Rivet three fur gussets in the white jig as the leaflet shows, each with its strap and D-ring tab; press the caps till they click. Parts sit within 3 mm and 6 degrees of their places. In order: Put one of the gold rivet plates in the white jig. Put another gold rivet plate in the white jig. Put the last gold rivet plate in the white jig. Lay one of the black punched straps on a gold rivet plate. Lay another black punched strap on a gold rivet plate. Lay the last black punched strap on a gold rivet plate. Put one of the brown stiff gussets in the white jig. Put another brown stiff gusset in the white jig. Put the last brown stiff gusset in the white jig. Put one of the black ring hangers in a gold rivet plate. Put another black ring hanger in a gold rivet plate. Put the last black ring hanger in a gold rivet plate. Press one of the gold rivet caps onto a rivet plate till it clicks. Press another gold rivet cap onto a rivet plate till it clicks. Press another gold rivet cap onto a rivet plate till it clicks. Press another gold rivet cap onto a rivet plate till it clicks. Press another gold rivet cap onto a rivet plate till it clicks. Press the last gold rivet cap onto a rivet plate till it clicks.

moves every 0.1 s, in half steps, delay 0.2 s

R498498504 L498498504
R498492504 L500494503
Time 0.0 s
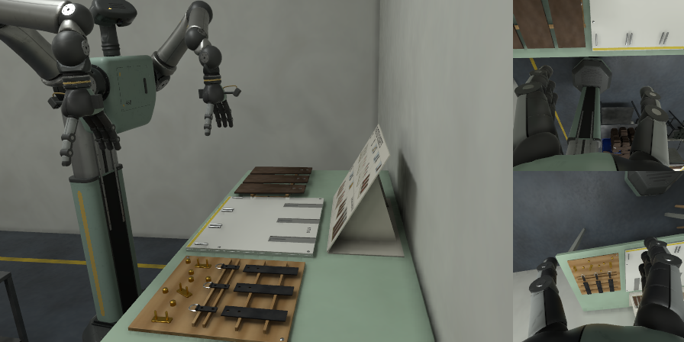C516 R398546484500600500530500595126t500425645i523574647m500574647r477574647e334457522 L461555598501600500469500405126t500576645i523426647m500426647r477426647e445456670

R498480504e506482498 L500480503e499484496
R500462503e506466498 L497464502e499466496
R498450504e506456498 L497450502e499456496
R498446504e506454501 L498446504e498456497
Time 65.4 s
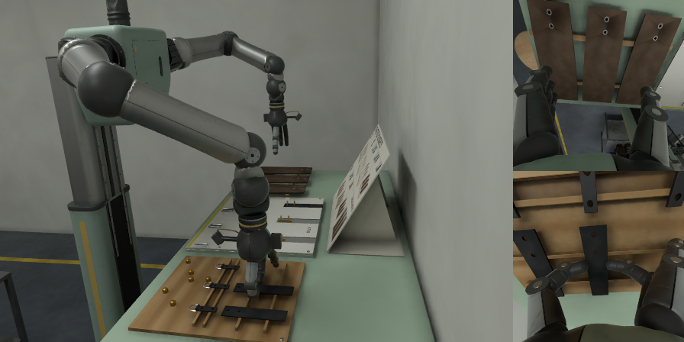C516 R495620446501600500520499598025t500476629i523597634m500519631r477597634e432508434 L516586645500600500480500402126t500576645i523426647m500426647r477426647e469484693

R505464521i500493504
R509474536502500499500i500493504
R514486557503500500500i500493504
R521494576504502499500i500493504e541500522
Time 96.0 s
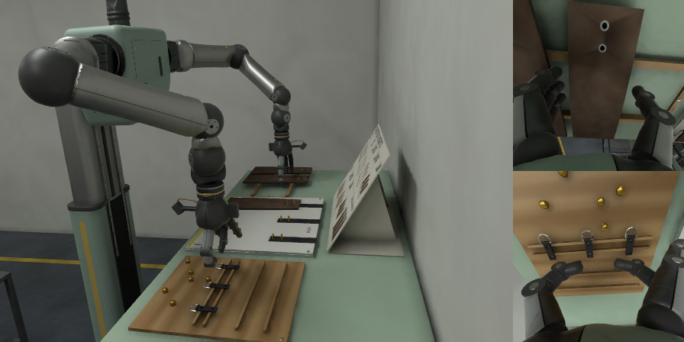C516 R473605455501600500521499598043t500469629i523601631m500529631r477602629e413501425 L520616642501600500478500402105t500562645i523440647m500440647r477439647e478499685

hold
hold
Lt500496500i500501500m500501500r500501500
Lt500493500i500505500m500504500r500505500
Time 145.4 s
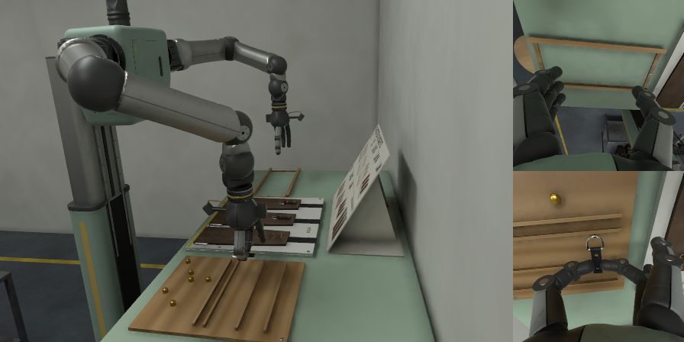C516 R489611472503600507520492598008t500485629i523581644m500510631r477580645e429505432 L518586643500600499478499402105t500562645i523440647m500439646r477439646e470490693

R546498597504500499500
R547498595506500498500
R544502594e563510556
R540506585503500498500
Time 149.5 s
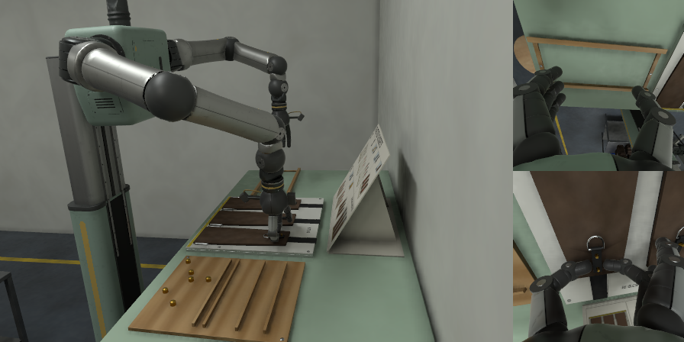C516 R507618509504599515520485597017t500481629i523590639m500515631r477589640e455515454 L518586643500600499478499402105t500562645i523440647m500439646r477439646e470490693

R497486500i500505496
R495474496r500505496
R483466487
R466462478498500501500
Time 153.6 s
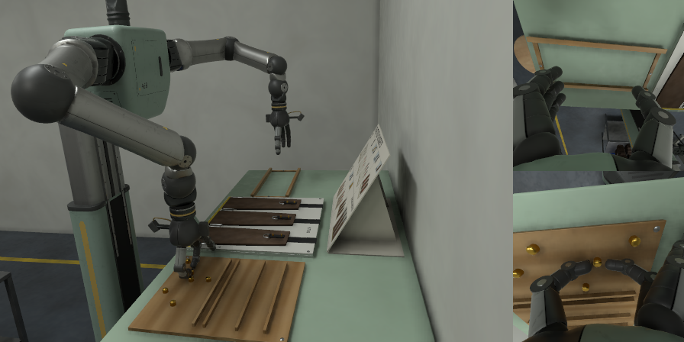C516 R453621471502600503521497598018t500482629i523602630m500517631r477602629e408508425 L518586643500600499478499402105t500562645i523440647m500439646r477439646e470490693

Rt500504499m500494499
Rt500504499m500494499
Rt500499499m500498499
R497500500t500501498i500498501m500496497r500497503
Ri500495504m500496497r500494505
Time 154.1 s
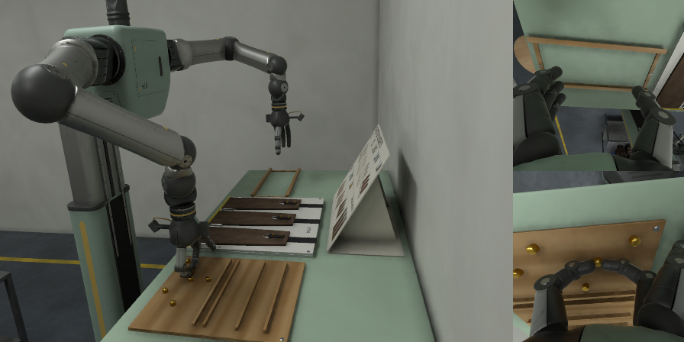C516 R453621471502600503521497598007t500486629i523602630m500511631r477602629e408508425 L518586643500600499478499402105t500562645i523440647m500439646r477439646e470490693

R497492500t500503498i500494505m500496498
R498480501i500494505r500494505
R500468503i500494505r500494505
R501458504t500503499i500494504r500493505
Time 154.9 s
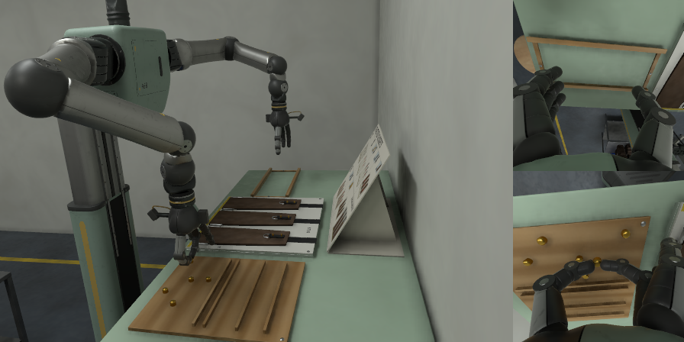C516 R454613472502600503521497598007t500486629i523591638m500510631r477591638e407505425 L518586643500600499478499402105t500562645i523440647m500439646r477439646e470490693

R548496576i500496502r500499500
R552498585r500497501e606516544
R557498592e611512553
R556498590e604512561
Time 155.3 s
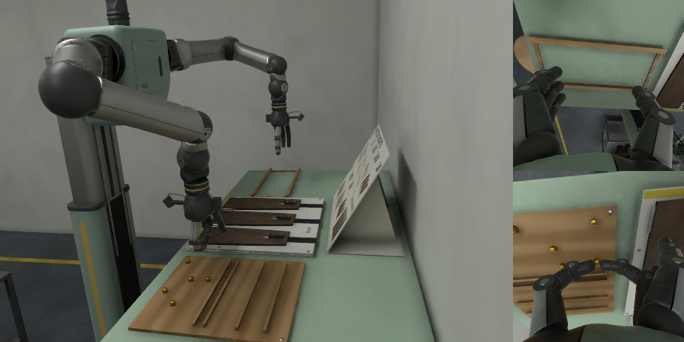C516 R462610484501600503521497598007t500486629i523588640m500510631r477590639e421507429 L518586643500600499478499402105t500562645i523440647m500439646r477439646e470490693

R556498593e596516566
R556498590e587516572
R556498590e583510576
R555498589
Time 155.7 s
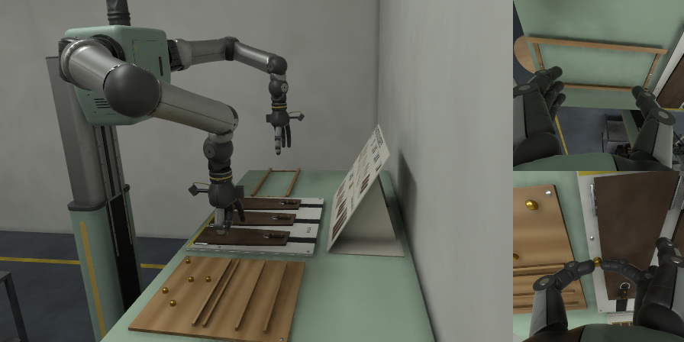C516 R476610507501600503521497598007t500486629i523586640m500510631r477586640e449511446 L518586643500600499478499402105t500562645i523440647m500439646r477439646e470489693

R556498590
R557498592e566496590
R556498590e562484596
R558498589500500497500e554490597
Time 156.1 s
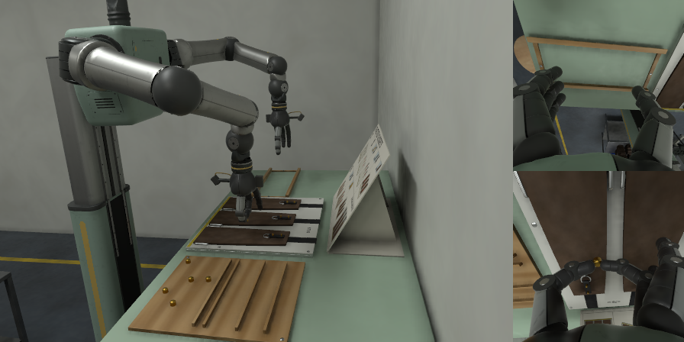C516 R487610525500600503521497598007t500486629i523586640m500510631r477586640e460513460 L518586643500600499478499402105t500562645i523440647m500439646r477439646e470490693

R556498590e544500597
R558498589e536502600
R558498589
R556498590
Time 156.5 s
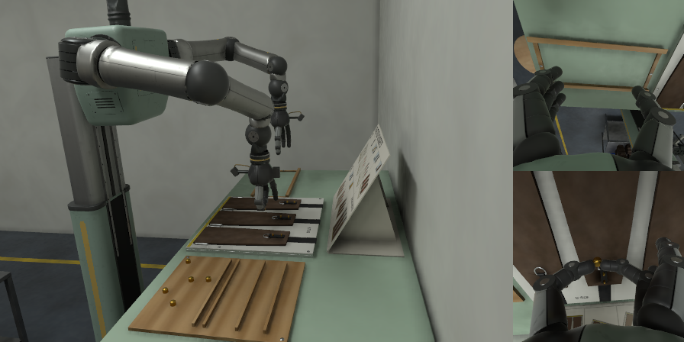C516 R501610547501600503521497598007t500486629i523586640m500510631r477586640e474511486 L518587643500600499478499402105t500562645i523440647m500439646r477439646e470490693

R554498587502500499500
R552500581
R538508562
R518516531
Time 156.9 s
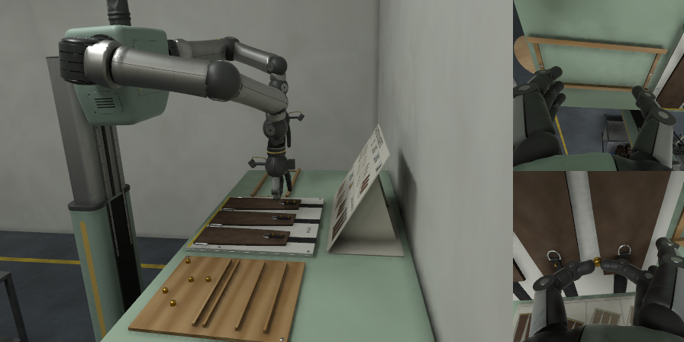C516 R514610567500600504521496598007t500486629i523586640m500510631r477586640e477512510 L518587643500600499478499402105t500562645i523440647m500439646r477439646e470489693

R504516509
R500508497
hold
hold
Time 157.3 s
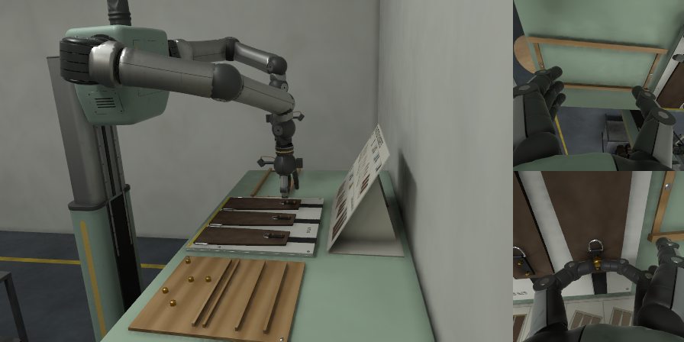C516 R518613574500600504521497598007t500486629i523586640m500510631r477586640e476514517 L518587643500600499478499402105t500562645i523440647m500439646r477439646e470489693

hold
hold
hold
R495498496
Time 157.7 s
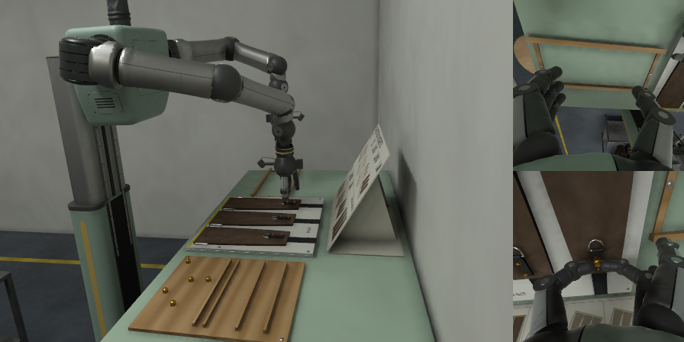C516 R518614574501600504521496598007t500486629i523586640m500510631r477586640e476514517 L518586643500600499478499402105t500562645i523440647m500439646r477439646e470489693

hold
hold
hold
R496500498
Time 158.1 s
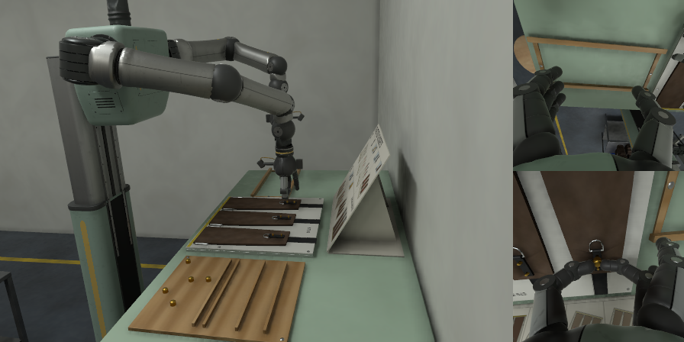C516 R518614574501600504521496598007t500486629i523586640m500510631r477586640e476514516 L518586643500600499478499402105t500562645i523440647m500439646r477439646e470489693

R496504498499500498500
R496506498
R497506500
R496504498
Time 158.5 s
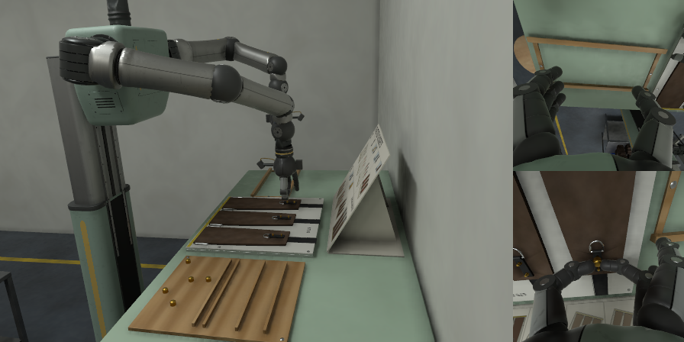C516 R518615574501600503521497598007t500486629i523586640m500510631r477586640e476514517 L518586643500600499478499402105t500562645i523440647m500439646r477439646e470489693

R496504498
R498504497
R499504498
hold
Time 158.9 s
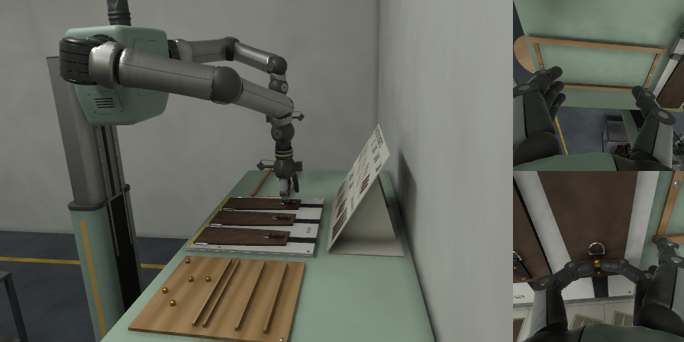C516 R518616574501600503521497598007t500486629i523586640m500510631r477586640e476515517 L518586643500600499478499402105t500562645i523440647m500439646r477439646e470489693

R496500498
R496498498
hold
Rt500504498m500495498
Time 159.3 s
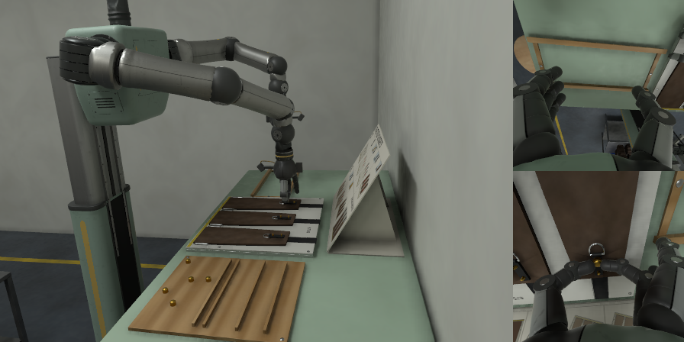C516 R518617574501600503521497598007t500486629i523586640m500510631r477586640e476515517 L518586643500600499478499402105t500562645i523440647m500439646r477439646e470489693

R496502498t500506497i500499501m500492496r500499501
R496506498t500507496i500496503m500490495r500497502
R496508498i500494503r500495503
R496512498r500494503
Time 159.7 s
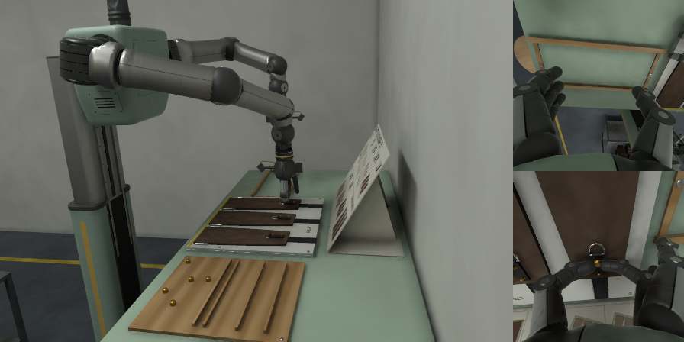C516 R518617574501600503521497598007t500486629i523586641m500510631r477586641e476516517 L518586643500600499478499402105t500562645i523440647m500439646r477439646e470489693

Ri500496502r500495503
Ri500497501r500496502
hold
hold
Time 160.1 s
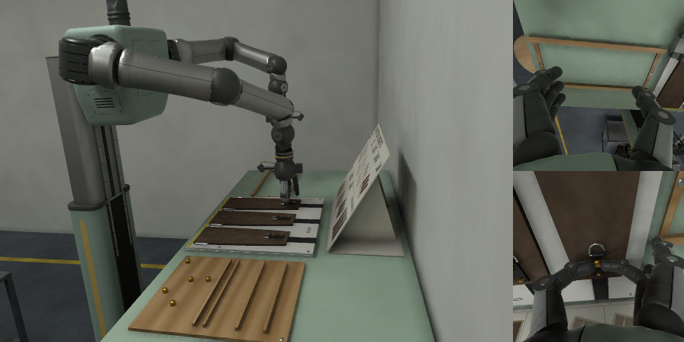C516 R518617574502600503521496598007t500486628i523580644m500511630r477580644e475516518 L518586643500600499478499402105t500562645i523440647m500439646r477439646e470489693

R496504498t500506497m500491496
R496500498t500505498m500492497
R496496498m500493498r500499500
R496492498t500504498m500494498
R496492498i500501500r500501500
Ri500502499r500503499
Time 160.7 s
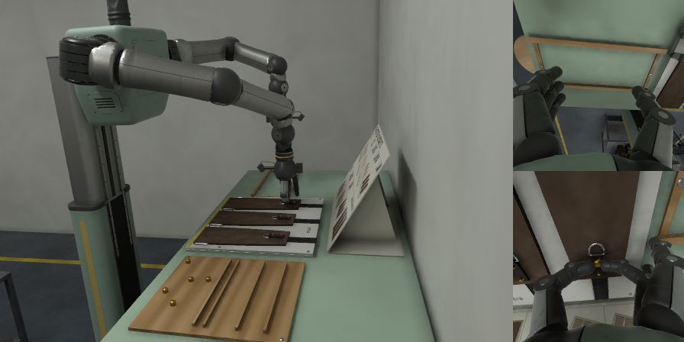C516 R518617574501600503521497598007t500486629i523578645m500510631r477578645e476516518 L518587643500600499478499402105t500562645i523440647m500439646r477439646e470490693

Ri500503499m500495498r500504498
Rt500503498i500504498r500504498
Ri500504498
Ri500503498r500503499
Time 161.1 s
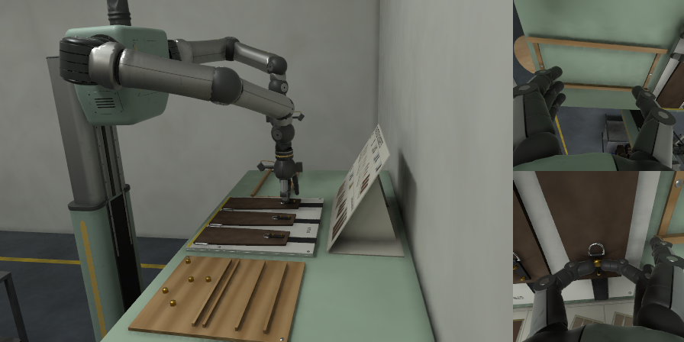C516 R518616574501600503521497598007t500486629i523580644m500510631r477580644e476515517 L518586643500600499478499402105t500562645i523440647m500439646r477439646e470489693

R496502498i500503499r500503499
R496504498
R496504498
hold
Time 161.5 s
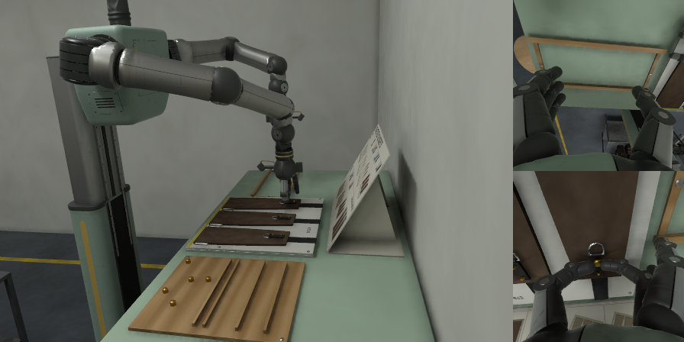C516 R518617574501600503521496598007t500486629i523585642m500510631r477585642e476515517 L518586643500600499478499402105t500562645i523440647m500439646r477439646e470489693

Ri500501499m500496498r500501499
hold
Rt500502499m500497499
Rt500501500i500500501m500499500
Rt500499500i500499501m500500501r500499501
Rm500501500r500499501
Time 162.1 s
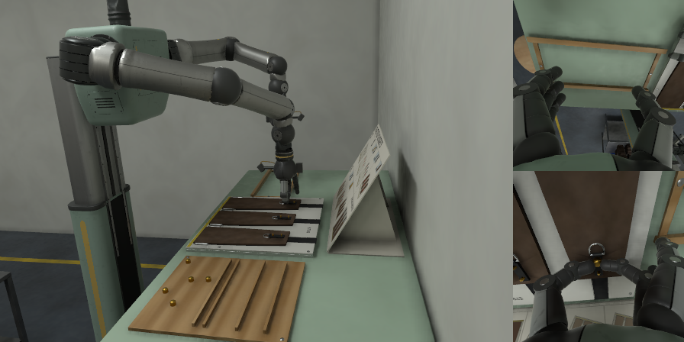C516 R518617574501600503521497598007t500486629i523587641m500510631r477586641e475516518 L518586643500600499478499402105t500562645i523440647m500439646r477439646e470489693

Rt500498500
Rt500498500m500502500
Rt500496500m500504500
Rt500496500i500506496m500508500r500506496
Rt500498500i500512492m500505500r500511492
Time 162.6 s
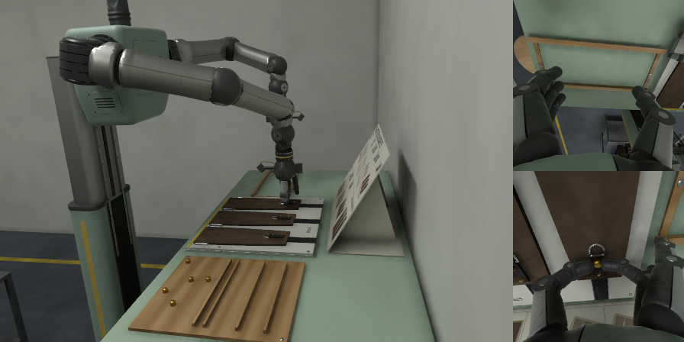C516 R518617574501600503521497598011t500483629i523585642m500512631r477585642e475516518 L518586643500600499478499402105t500562645i523440647m500439646r477439646e470489693

Ri500513491r500512492
R497496500i500511492r500511492
R496484498i500507494r500507494
R494470495
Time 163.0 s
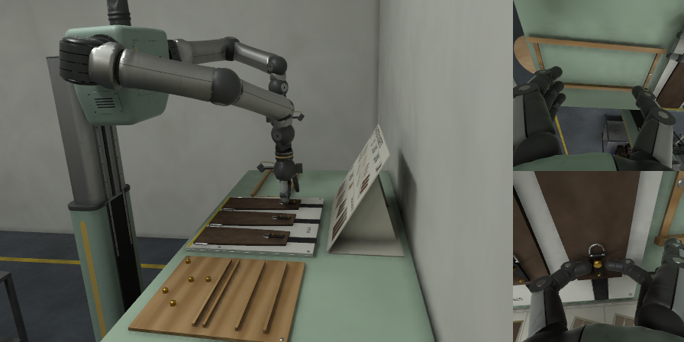C516 R518617574501600503521497598018t500481629i523597634m500517631r477597634e475516518 L518586643500600499478499402105t500562645i523440647m500439646r477439646e470489693

R483466473i500502498r500502498e507476462
R467470448r500502498
R456480423i500503498
R446492408i500504496
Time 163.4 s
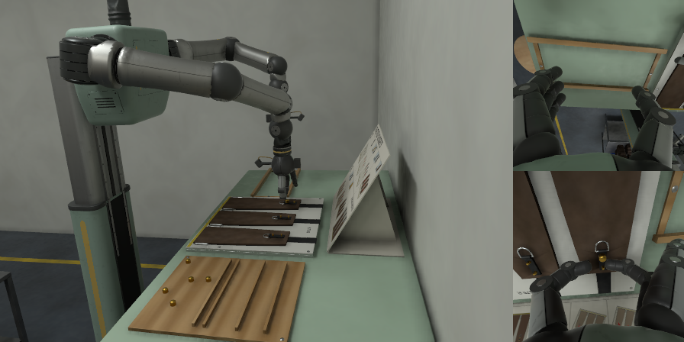C516 R515612570502600503521497598018t500481629i523599632m500517631r477598633e477513513 L518587643500600499478499402105t500562645i523440647m500439646r477439646e470489693

R440498400i500502498r500503498
R439500403e475494397
R439500403r500504496
R442498404r500503497
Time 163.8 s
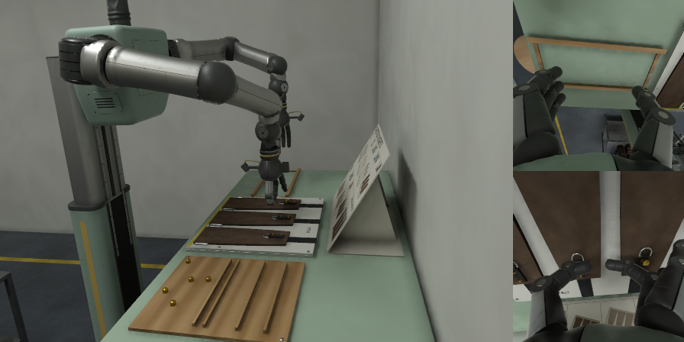C516 R504610550502600503521496598018t500481629i523602629m500517631r477599633e474511489 L518586643500600499478499402105t500562645i523440647m500439646r477439646e470489693

R440500400
R440500400
R441500402e442490414
R441500399e436484416
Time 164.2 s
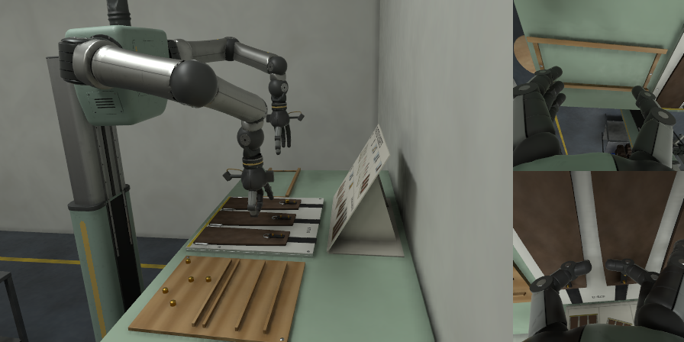C516 R491610526502600503521496598018t500481629i523602629m500517631r477602629e463510462 L518586643500600499478499402105t500562645i523440647m500439646r477439646e470490693

R441498402
R442498404
R440500400
R439500399
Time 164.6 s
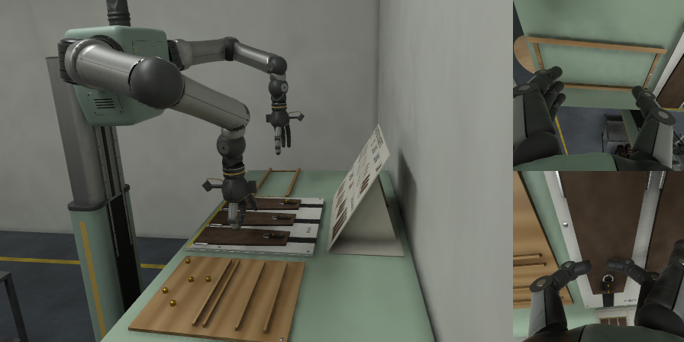C516 R480610508502600503521496598018t500481629i523602629m500517631r477602629e451507448 L518586643500600499478499402105t500562645i523440647m500439646r477439646e470490693

R440500400e402482440
R441500402
R441498402
R441500402
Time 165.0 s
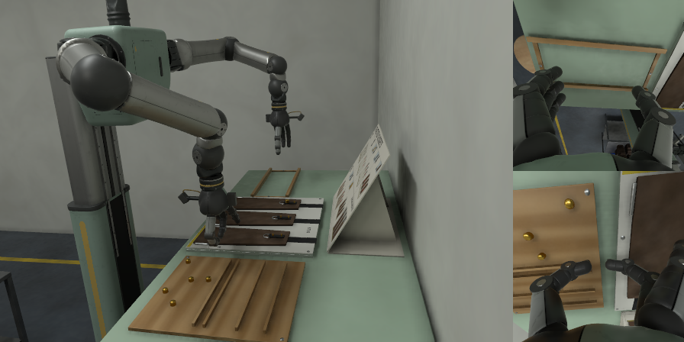C516 R466610483502600503521496598018t500481629i523602629m500517631r477602629e424504430 L518586643500600499478499402105t500562645i523440647m500439646r477439646e470490693

R446510413
R454520427
R473526456
R492528486
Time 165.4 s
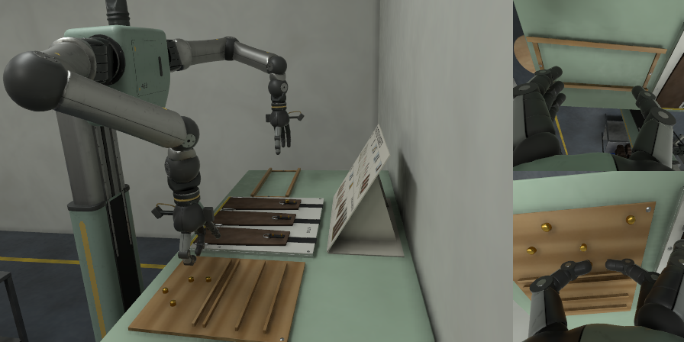C516 R456612466502600503521496598018t500481629i523602629m500517631r477602629e407502424 L518586643500600499478499402105t500562645i523440647m500439646r477439646e470490693

R500518500
R500506503500500500500
hold
hold
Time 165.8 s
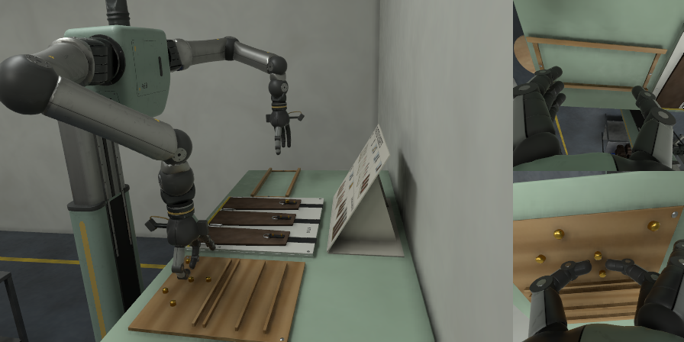C516 R455617462502600503521496598018t500481629i523602629m500517631r477602629e403503424 L518586643500600499478499402105t500562645i523440647m500439646r477439646e470490693

R497498500
hold
hold
R501498502
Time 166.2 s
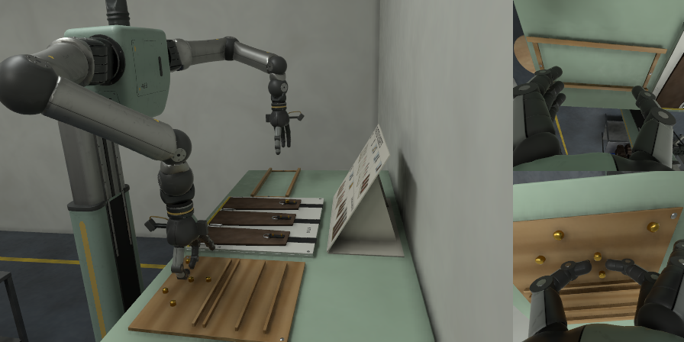C516 R454617462502600503521496598018t500481629i523602629m500517631r477602629e403503424 L518586643500600499478499402105t500562645i523440647m500439646r477439646e470490693

hold
hold
hold
R497508500
R498518501
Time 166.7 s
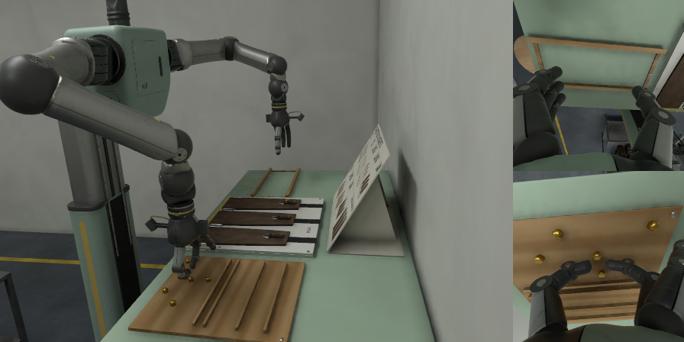C516 R455617462502600503521496598018t500481629i523602629m500517631r477602629e403503424 L518586643500600499478499402105t500562645i523440647m500439646r477439646e470490693

R498520501
R498518501
R497510500
hold
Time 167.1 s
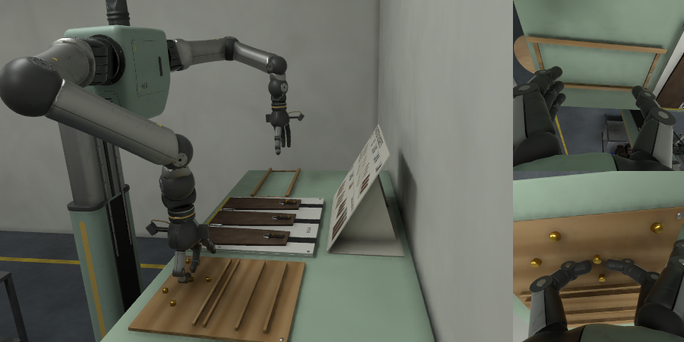C516 R455620462502600503521496598018t500481629i523602629m500517631r477602629e404504424 L518586643500600499478499402105t500562645i523440647m500439646r477439646e470490693

hold
hold
Rt500504500m500496500
R498500501t500505500m500494500
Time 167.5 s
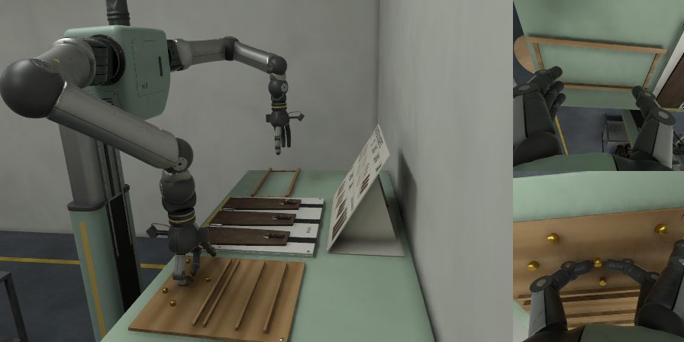C516 R455621462502600503521496598018t500481629i523602629m500517631r477602629e405505424 L518586643500600499478499402105t500562645i523440647m500439646r477439646e470490693

Rt500505500
Rt500504500m500494500
Rt500503500m500494500
Rt500499499m500498498
